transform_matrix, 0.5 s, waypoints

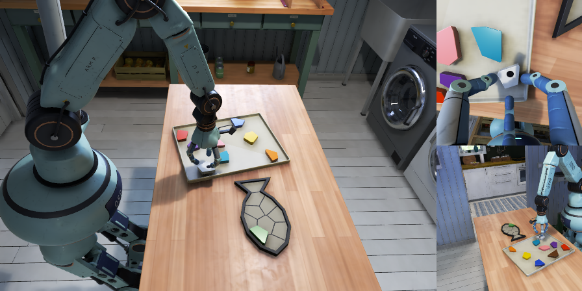R 351 135 858, 1 0 -100, -28 -96 0, 47, tips 0 -32 147, 27 16 146, -27 16 147. Base. Camera 356 -583 1604, 3 73 -69, 100 -2 3
matrix: 0.961 -0.277 0.007 0.351 -0.277 -0.961 -0.005 0.135 0.008 0.003 -1.000 0.858; gripper: 0.047; thumb: 0.000 -0.032 0.147; index: 0.027 0.016 0.146; middle: -0.027 0.016 0.147
base: 0.000 0.000 0.000

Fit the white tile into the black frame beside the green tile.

matrix: 0.963 -0.268 -0.005 0.351 -0.268 -0.963 -0.002 0.136 -0.004 0.004 -1.000 0.844; gripper: 0.058; thumb: 0.000 -0.037 0.147; index: 0.032 0.019 0.147; middle: -0.032 0.018 0.147
